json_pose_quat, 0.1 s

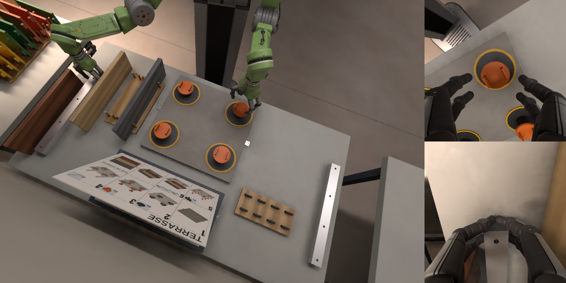R 337 -568 823, 0 0 -100, 25 97 0, 0, tips 19 -6 146, 18 7 146, -18 28 146, -18 -25 146. L 418 162 933, 0 0 -100, 69 72 0, 81, tips 18 48 147, 18 -48 147, -18 -48 147, -18 48 147. Base. Camera 891 44 1691, -34 1 -94, -14 99 6
{"right": {"position": [0.337, -0.568, 0.823], "rotation": [0.000, 0.127, 0.992, 0.002], "gripper": 0.000, "thumb": [0.019, -0.006, 0.146], "index": [0.018, 0.007, 0.146], "middle": [-0.018, 0.028, 0.146], "ring": [-0.018, -0.025, 0.146]}, "left": {"position": [0.418, 0.162, 0.933], "rotation": [0.000, -0.375, -0.927, -0.001], "gripper": 0.081, "thumb": [0.018, 0.048, 0.147], "index": [0.018, -0.048, 0.147], "middle": [-0.018, -0.048, 0.147], "ring": [-0.018, 0.048, 0.147]}, "base": [0.000, 0.000, 0.000]}

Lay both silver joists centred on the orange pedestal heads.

{"right": {"position": [0.332, -0.567, 0.824], "rotation": [0.001, 0.127, 0.992, 0.001], "thumb": [0.019, -0.003, 0.144], "index": [0.018, 0.003, 0.145], "middle": [-0.018, 0.023, 0.145], "ring": [-0.018, -0.020, 0.145]}, "left": {"rotation": [0.000, -0.375, -0.927, 0.000], "index": [0.018, -0.049, 0.147]}}
